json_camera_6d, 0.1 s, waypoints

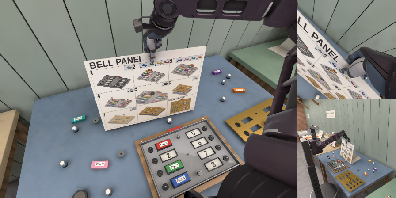R 10 -137 472, 6 74 67, -37 -60 70, 0, tips 13 34 104, 19 44 105, 6 44 105, -9 36 47, -18 35 43. Base. Camera 562, 0 -65 -76
{"arm": {"position": [0.010, -0.137, 0.472], "rotation": [-0.926, 0.289, -0.243, -0.373, -0.604, 0.705], "gripper": 0.000, "thumb": [0.013, 0.034, 0.104], "index": [0.019, 0.044, 0.105], "middle": [0.006, 0.044, 0.105], "ring": [-0.009, 0.036, 0.047], "little": [-0.018, 0.035, 0.043]}, "base": [0.000, 0.000, 0.000]}

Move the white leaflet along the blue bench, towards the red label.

{"arm": {"position": [0.000, -0.140, 0.499], "rotation": [-0.925, 0.288, -0.249, -0.377, -0.605, 0.701], "gripper": 0.000, "thumb": [0.014, 0.056, 0.094], "index": [0.017, 0.033, 0.100], "middle": [0.005, 0.035, 0.100], "ring": [-0.008, 0.035, 0.048], "little": [-0.018, 0.035, 0.043]}, "base": [0.001, -0.001, 0.000]}
